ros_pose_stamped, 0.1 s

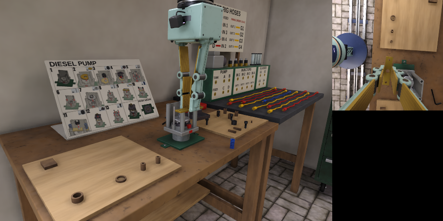R 518 -4 154, 1 1 -100, 100 -4 1, 21. Camera 141 435 283, 71 -65 -26, -68 -74 1
pose: {position: {x: 0.5176, y: -0.0037, z: 0.1539}, orientation: {x: -0.722, y: -0.691, z: -0.006, w: 0.000}}
gripper: {position: 0.0212}

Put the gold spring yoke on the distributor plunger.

pose: {position: {x: 0.5604, y: -0.0334, z: 0.1825}, orientation: {x: -0.709, y: -0.705, z: 0.000, w: 0.001}}
gripper: {position: 0.0115}
